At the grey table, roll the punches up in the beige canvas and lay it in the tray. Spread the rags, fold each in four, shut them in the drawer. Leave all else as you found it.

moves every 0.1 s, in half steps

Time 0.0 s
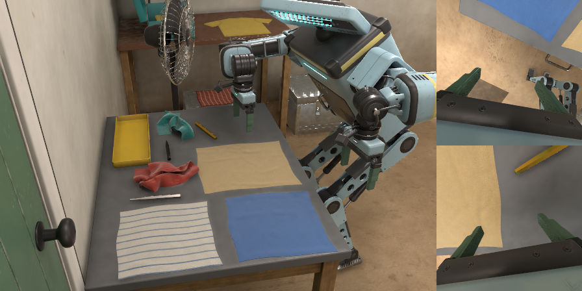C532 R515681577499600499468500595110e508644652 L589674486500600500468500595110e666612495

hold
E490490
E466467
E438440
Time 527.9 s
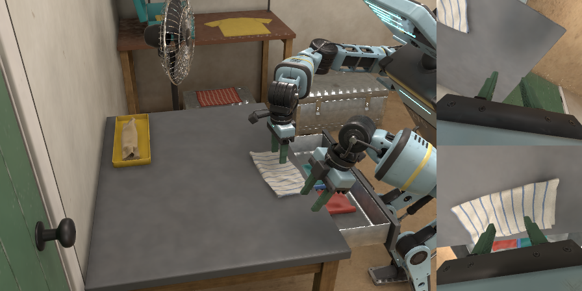C532 R541684528499600500475500597058e582627594 L551669454461592507533521408045e638643419

R500500500500500500500
hold
R500500500
hold
hold
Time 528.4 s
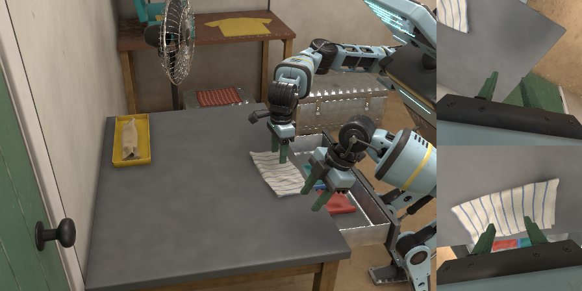C532 R541684528500600500475500597058e582627594 L551669455461592507533521408045e638643419

R500516498
R499532496
R499538494
R501536494500502500500
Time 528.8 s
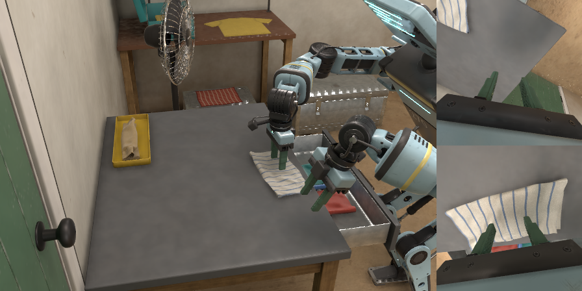C532 R541690527500600500475500597058e582630593 L551669455461592507533521408045e638643419

R501536494
R501536496
R500522498
hold
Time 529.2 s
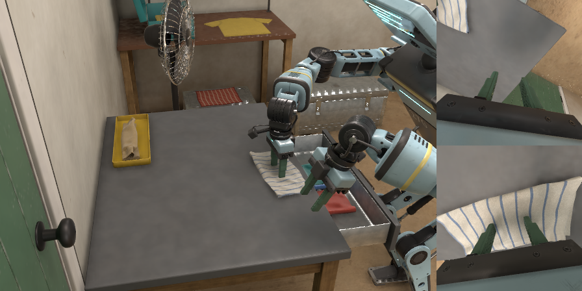C532 R541696526499600500476500597058e582634592 L551669455461592507533521408045e638643419

hold
hold
R500504500
R500508500
R500510500
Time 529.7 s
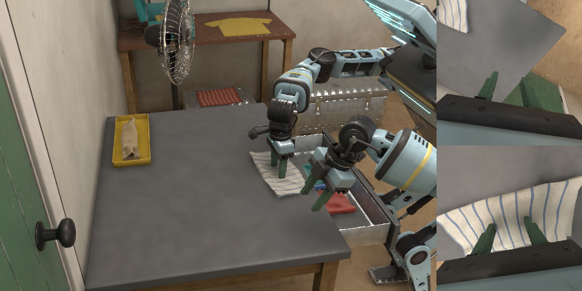C532 R541697526500600500476500597058e582634592 L551669455461592507533521408045e638643419

R500510500
R500510500
R500512500502502498495
hold
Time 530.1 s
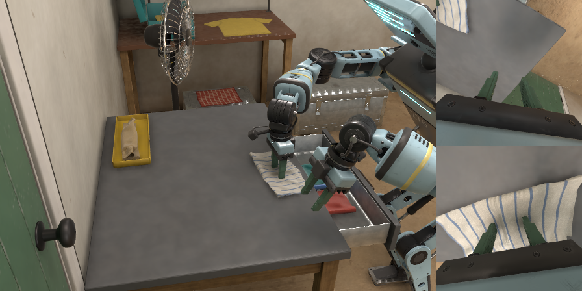C532 R541697526500600500477500597053e582634591 L551669455461592507533521408045e638643419

R500510500
R500510502500500500500
R500510502500500500495
hold
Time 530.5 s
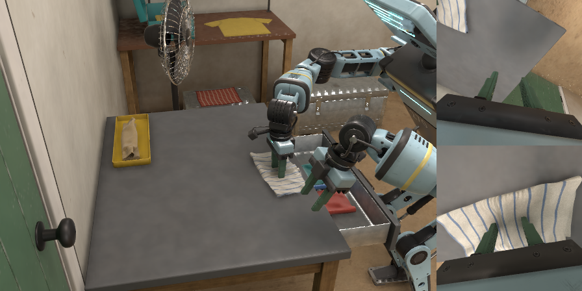C532 R541697526500600500477500597048e582634592 L551669455461592507533521408045e638643419

R500510500502500500497
hold
R500510500500500498496
hold
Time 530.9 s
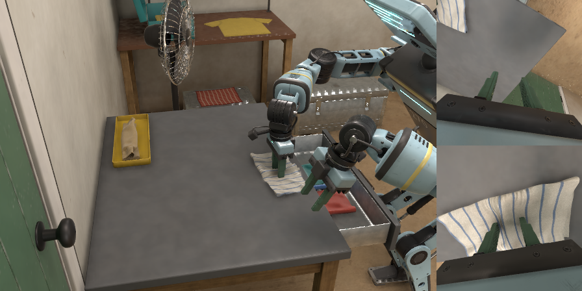C532 R541697526500600500477500597042e582635591 L551669455461592507533521408045e638643419

R500510502502500500495
hold
R500510502500500500497
hold
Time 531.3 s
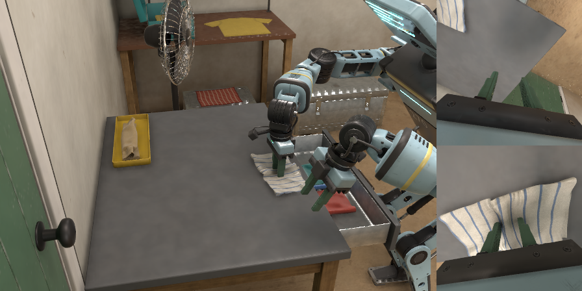C532 R541697526499600499477500597034e582634592 L551669455461592507533521408045e638643419

R500510502502500498495
hold
R500510502500500500495
R500510502500500500500
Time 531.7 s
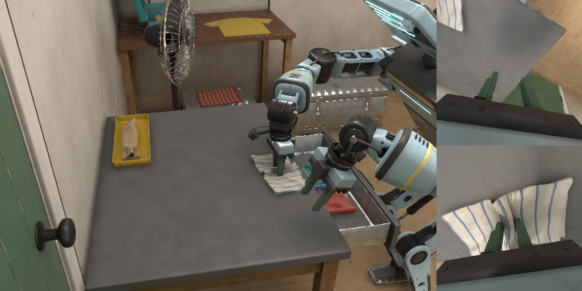C532 R541697526499600500477500597025e582634592 L551669455461592507533521408045e638643419

R500510502502500498497
hold
R500510500500500500495
hold
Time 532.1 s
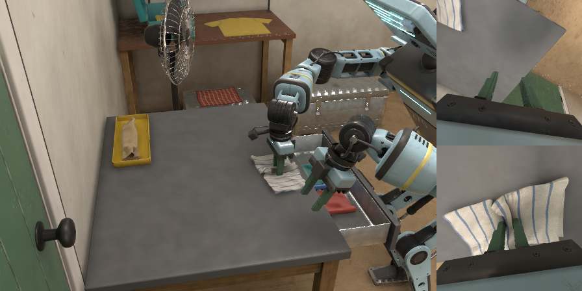C532 R541697526499600500477500597017e582634591 L551669455461592507533521408045e638643419

R498510502500500498495
hold
R500510502502500500497
hold
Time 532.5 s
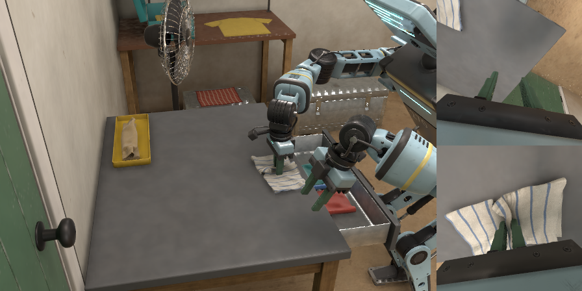C532 R541697526499600500476500597011e582635591 L551669455461592507533521408045e638643419

R500510502500500500497
hold
R500510502500500498497
hold
